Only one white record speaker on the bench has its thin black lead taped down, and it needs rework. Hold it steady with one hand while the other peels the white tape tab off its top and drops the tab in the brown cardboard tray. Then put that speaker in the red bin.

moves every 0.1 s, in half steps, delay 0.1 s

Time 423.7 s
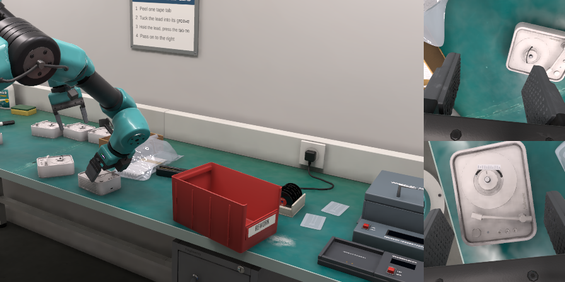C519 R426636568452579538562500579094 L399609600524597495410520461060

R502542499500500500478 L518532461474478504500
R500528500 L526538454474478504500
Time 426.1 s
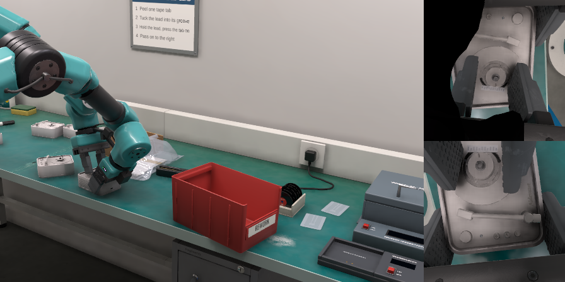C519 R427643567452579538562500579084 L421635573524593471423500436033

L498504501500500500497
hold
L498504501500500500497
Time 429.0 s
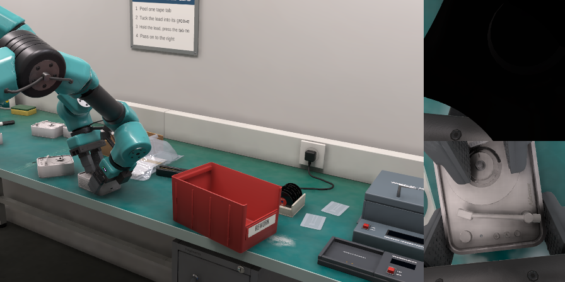C519 R427643567451579538562500579084 L420635575536590475442500419026

L500502500
hold
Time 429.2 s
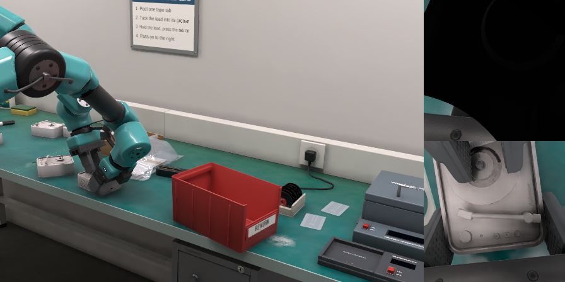C519 R427643567451579538562500579084 L420635575536590474441501419024

hold
hold
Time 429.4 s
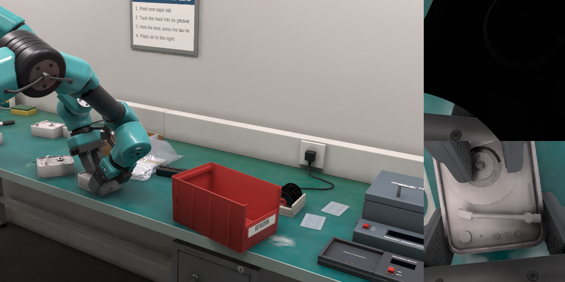C519 R427643567451579538562500579084 L420635575536590474441500419023

L497502499
L493502500500502500500
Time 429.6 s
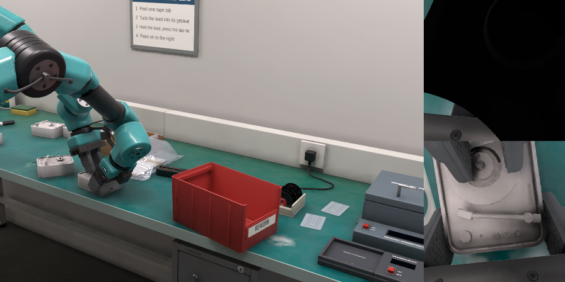C519 R427643567451579538562500579084 L420635575536590474441500419024

L491502501
L489502502498504501500
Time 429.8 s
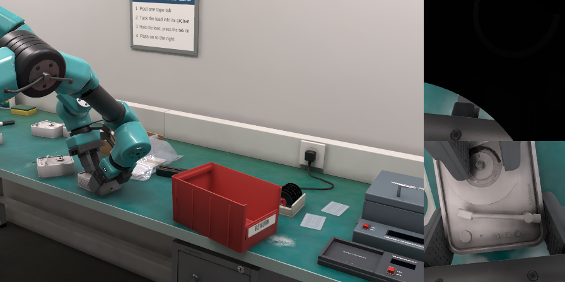C519 R427643567451579538562500579084 L419635575536590474440500420023

L491502501
L491502501500502500500
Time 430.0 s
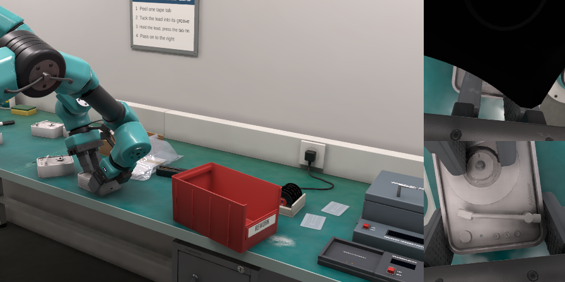C519 R427643567451579538562500579084 L418635575535590473439500421023

hold
L497502499501502502500
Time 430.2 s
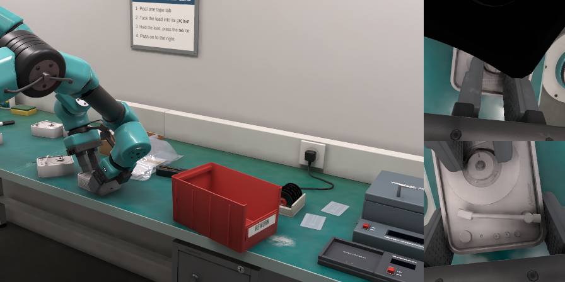C519 R427643567451579538562500579084 L418635575535590473439500421023

hold
hold
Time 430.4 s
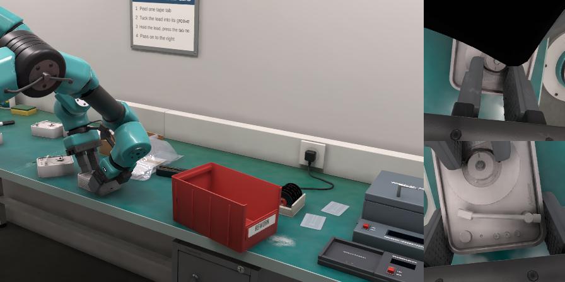C519 R427643567451579538562500579084 L417635575534590473438500421024

L503496501498496497500
L504492500497492495497
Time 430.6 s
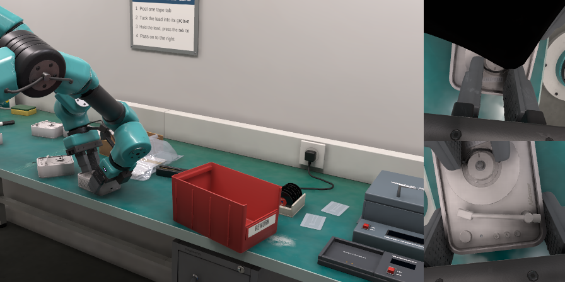C519 R427643567451579538562500579084 L417635575535590473439500421023

L508492498496484493500
L510496496495480491497
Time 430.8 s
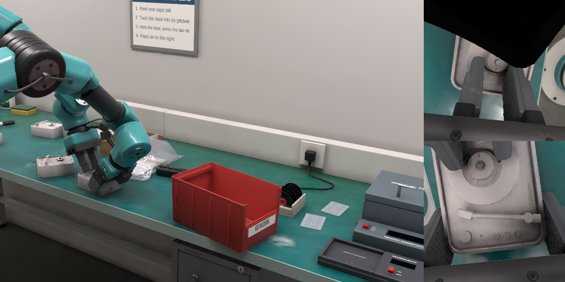C519 R427643567451579538562500579084 L418634575538589473442500419020

L506500499496488493497
L503504501498496497497
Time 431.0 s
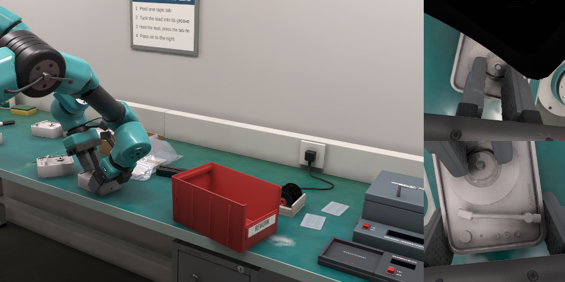C519 R427643567451579538562500579084 L419634575542587475448500415018

hold
L503504501
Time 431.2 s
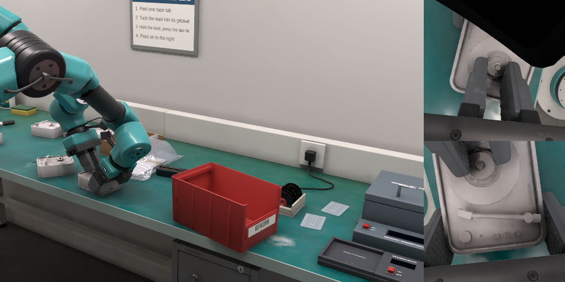C519 R427643567452579538562500579084 L419634575543586474448500414017

L501504502500504500500
L498504501500506500500
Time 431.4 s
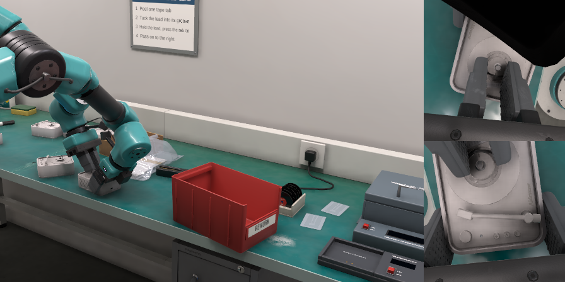C519 R427643567452579538562500579084 L419634575543586474448500414017

L497504502500510500500
L495502503500514500500
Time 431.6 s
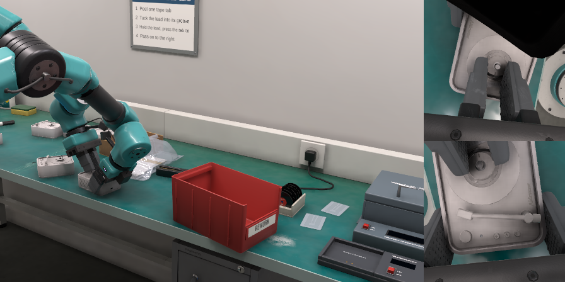C519 R427643567452579538562500579084 L419634575542586473446500416016

L493500504500514500500
L492500502500514500500
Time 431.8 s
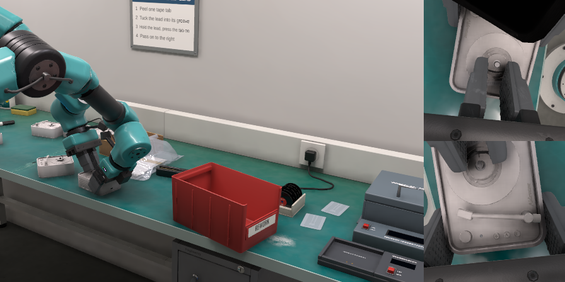C519 R427643567452579538562500579084 L418635575541586470441500419016

hold
hold
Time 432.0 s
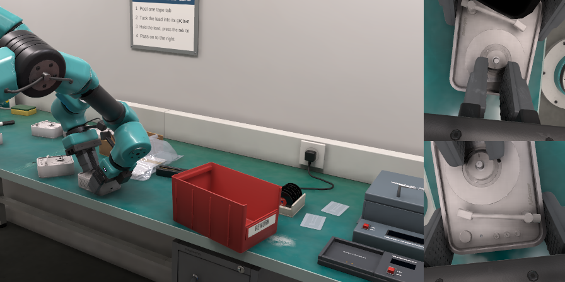C519 R427643567452579538562500579084 L417635575539586468437500422016

hold
L500500500
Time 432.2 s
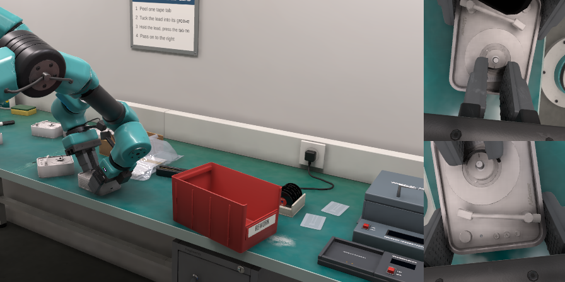C519 R427643567452579538562500579084 L417635575539586468437500422016

L500500500500500500516
hold
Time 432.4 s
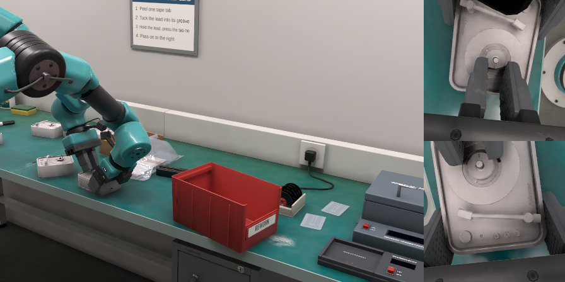C519 R427643567451579538562500579084 L417635575539586468437500422016

hold
hold
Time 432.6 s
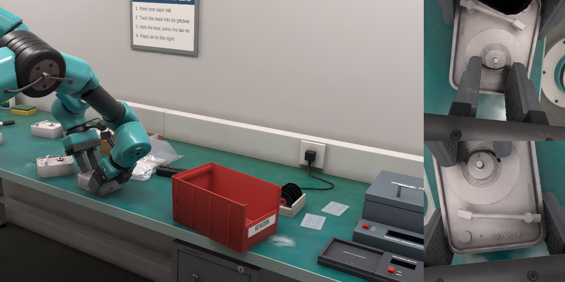C519 R427643567451579538562500579084 L417635575539586468437500422027

L500498500501498502500
L504500500505490504500
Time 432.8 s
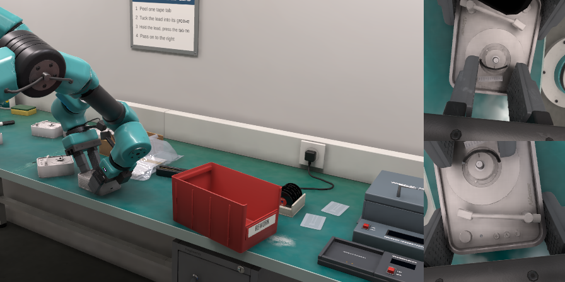C519 R427643567451579538562500579084 L417635575539586468437500422032

L507502500507482507500
L507502500505480509500
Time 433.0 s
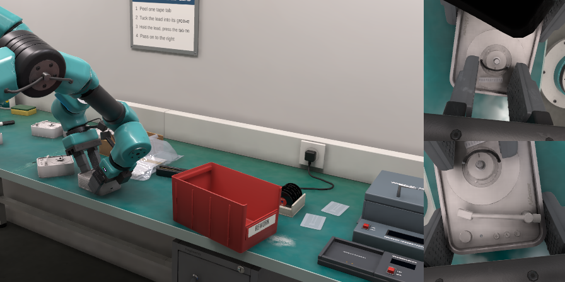C519 R427643567452579538562500579084 L418635575539588472441500419032

L506502499503482505500
L503502498504490502500
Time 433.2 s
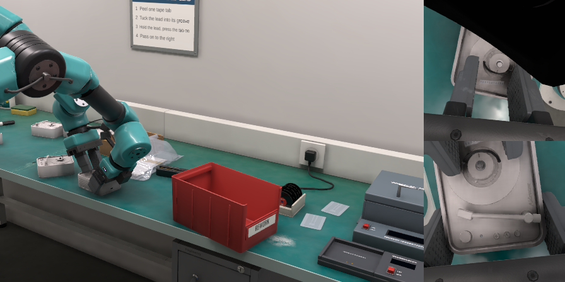C519 R427643567451579538562500579084 L418635575538589476447500415032

hold
L500502500500500500500
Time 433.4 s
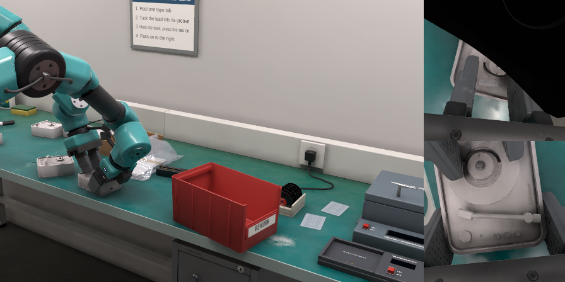C519 R427643567451579538562500579084 L419635575538590478450500414032

hold
hold
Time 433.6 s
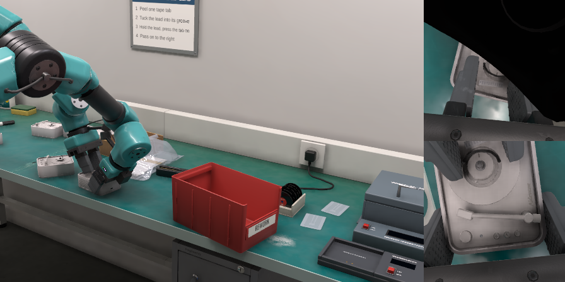C519 R427643567451579538562500579084 L419635575538590478450500414032

L500500500500500500497
hold
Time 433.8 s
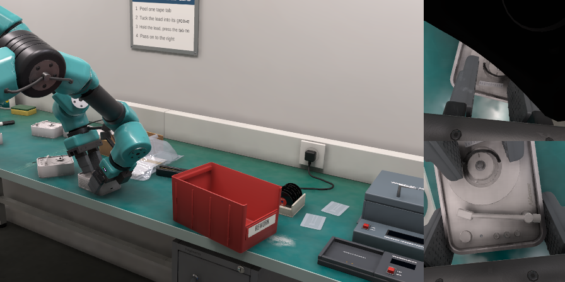C519 R427643567451579538562500579084 L419635575538590478450500414032

L501502502500500500497
hold
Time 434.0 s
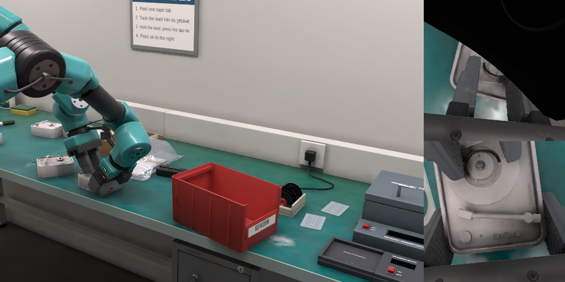C519 R427643567451579538562500579084 L419635575538590478450500414028

L501502502
L501502502500500500497
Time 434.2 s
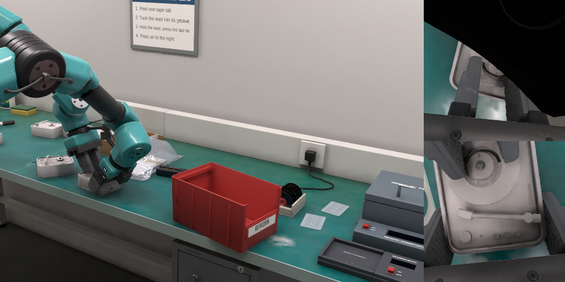C519 R427643567451579538562500579084 L419635575538590478450500414027

hold
hold
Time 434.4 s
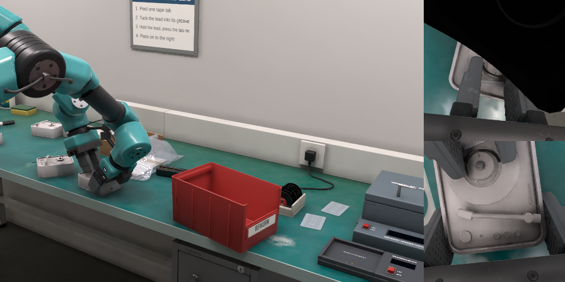C519 R427643567452579538562500579084 L418635575538590477449500414025

L501502502502498499497
hold
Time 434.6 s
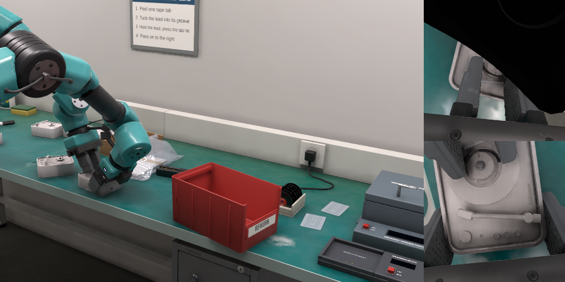C519 R427643567452579538562500579084 L418635575538590478450500414024

hold
L502502503500500500500
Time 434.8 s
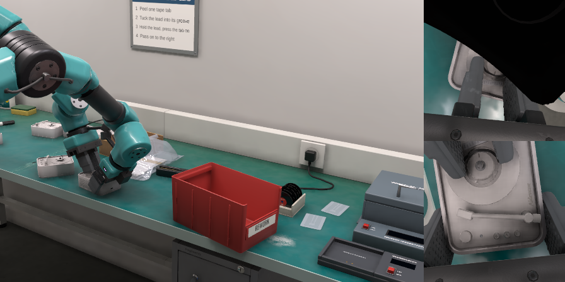C519 R427643567452579538562500578084 L418635575538590478450500413023

L502500503500500500504
L500498500500500496500
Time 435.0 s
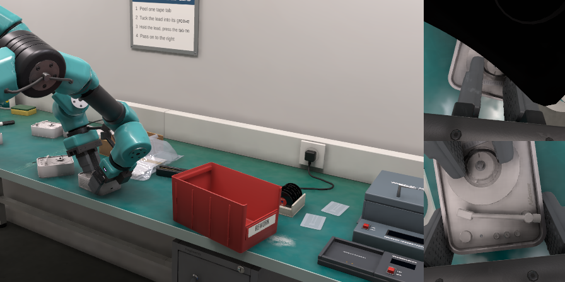C519 R427643567452579538562500578084 L418635575538590478450500414024

L499496494499500494500
L498496492496500493500
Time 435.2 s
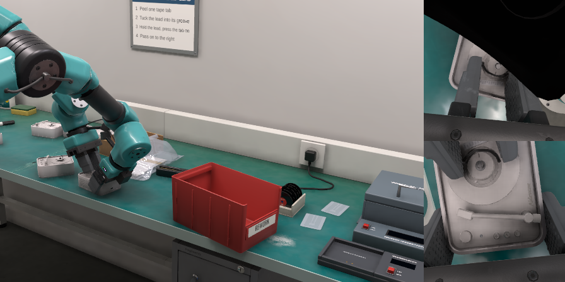C519 R427643567452579538562500579084 L418635575539589477450500414027

L500496493495500491500
L501500497
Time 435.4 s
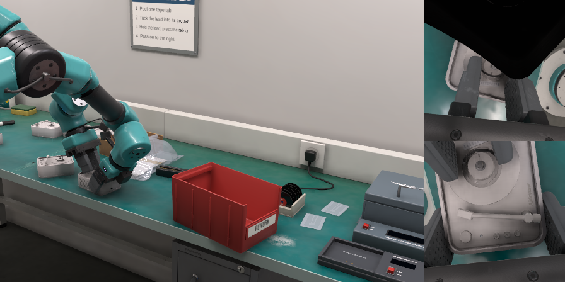C519 R427643567452579538562500579084 L418634574542588476450500414027

L501502497
hold
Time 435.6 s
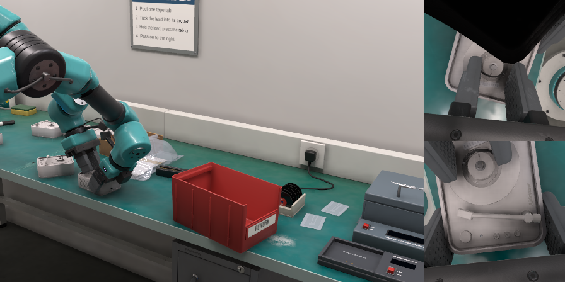C519 R427643567452579538562500579084 L418634574543587475450500413027

L500502500
L498502501499504498500
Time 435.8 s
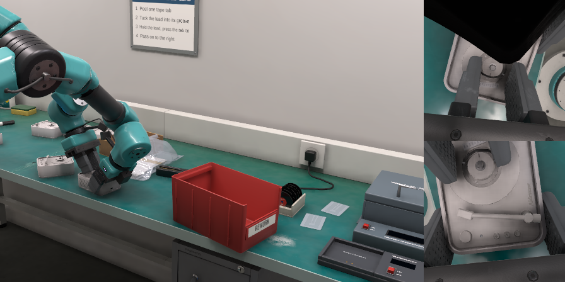C519 R427643567452579538562500579084 L418635573543587475450500413027

L496500500499508498500
L494500501498514501500
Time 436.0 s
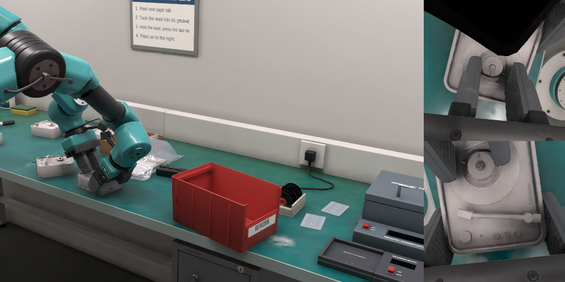C519 R427643567451579538562500579084 L418635574543586474448500415027

L492500502498518501500
L490500504500520500500
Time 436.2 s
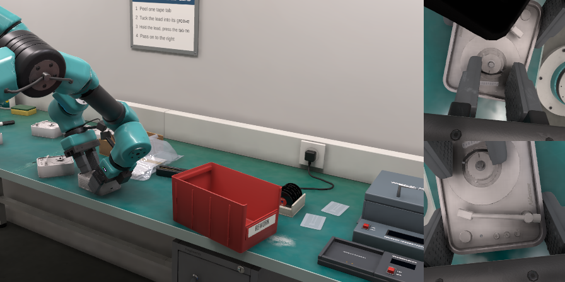C519 R427643567451579538562500579084 L417635574541586471443500418027

L489500502500518500500
L494500501500512500500
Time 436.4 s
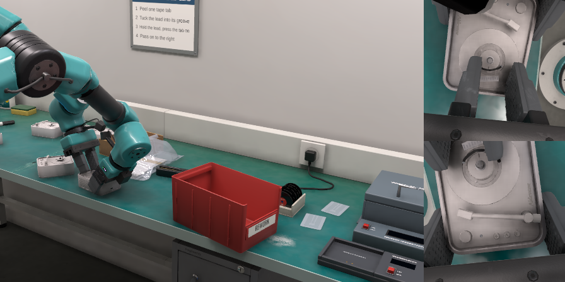C519 R427643567451579538562500579084 L416635574540586469439500421027

hold
hold
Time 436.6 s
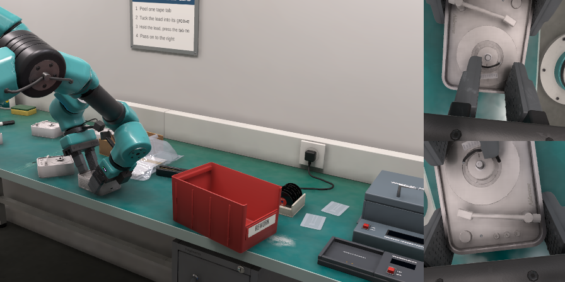C519 R427643567451579538562500579084 L416635574538586467435500424027

L500494500
R502500499 L500484500500498500507
